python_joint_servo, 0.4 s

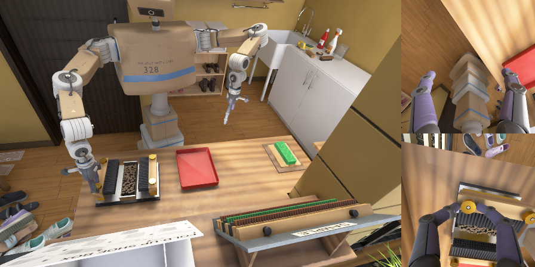R joints 89 34 -108 44 -75 13 -70, 482 -433 917, 0 1 -100, -99 13 0, 31, tips 0 -24 146, 0 24 146. L joints 117 42 -126 120 -65 8 -65, 342 299 987, 0 0 -100, 66 -75 0, 126, tips 0 75 146, 0 -74 147. Torso joints 570. Base. Camera 1078 -323 1689, -63 38 -68, 45 89 8
right.servo_j([1.547, 0.595, -1.889, 0.773, -1.305, 0.223, -1.223])
right.gripper.move(0.031)
right.move_thumb(0.000, -0.024, 0.146)
right.move_index(0.000, 0.024, 0.146)
left.servo_j([2.037, 0.728, -2.201, 2.088, -1.138, 0.138, -1.142])
left.gripper.move(0.126)
left.move_thumb(0.000, 0.075, 0.146)
left.move_index(0.000, -0.074, 0.147)
torso.move(0.570)
base.move(0.000, 0.000, 0.000)

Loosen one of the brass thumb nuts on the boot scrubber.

right.servo_j([1.535, 0.582, -1.867, 0.742, -1.322, 0.210, -0.260])
right.gripper.move(0.032)
left.servo_j([2.033, 0.728, -2.202, 2.087, -1.136, 0.135, -1.143])
torso.move(0.572)
